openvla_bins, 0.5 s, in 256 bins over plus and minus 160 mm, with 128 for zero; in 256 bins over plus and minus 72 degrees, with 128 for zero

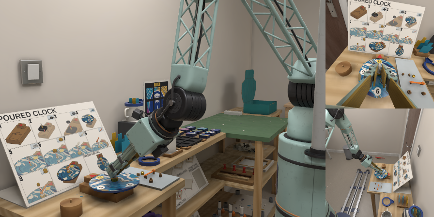R -149 191 966, -61 60 53, 57 -14 81, 14. Camera 1212, -1 -99 -14

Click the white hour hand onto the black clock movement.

129 125 127 128 128 128 37
